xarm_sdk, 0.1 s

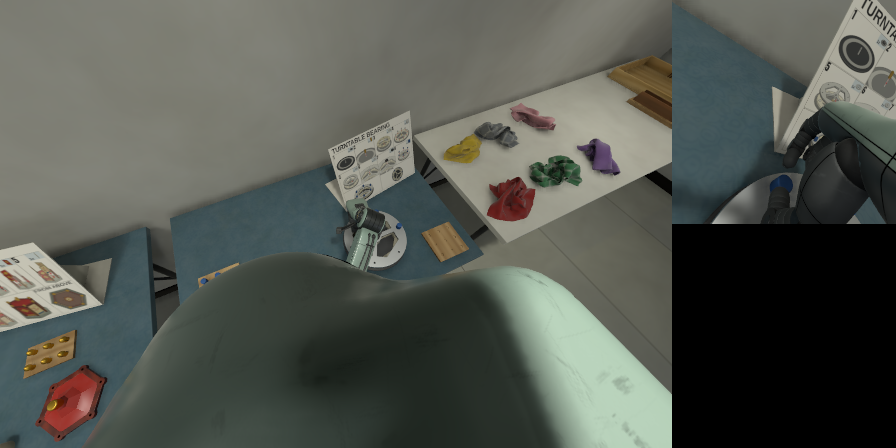R 452 -301 847, 3 -1 -100, 95 -32 3, 16, tips 23 31 128, 25 78 130, 8 54 76, -14 52 68. Base. Camera 86 -31 1678, 41 -22 -89, -47 -88 0
arm.set_servo_cartesian([452.0, -301.1, 847.5, 178.3, 0.1, 71.2])
arm.set_gripper_position(117)
arm.move_thumb(23.4, 30.9, 128.0)
arm.move_index(24.8, 77.5, 130.2)
arm.move_middle(8.3, 54.2, 75.6)
arm.move_ring(-14.2, 51.9, 67.5)
base.move(0.0, 0.0, 0.0)

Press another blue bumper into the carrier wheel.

arm.set_servo_cartesian([456.1, -261.4, 854.4, 178.3, 0.0, 73.2])
arm.set_gripper_position(110)
arm.move_thumb(22.3, 32.1, 127.8)
arm.move_index(23.8, 79.8, 130.1)
arm.move_middle(8.2, 53.2, 82.6)
arm.move_ring(-14.2, 50.9, 73.5)
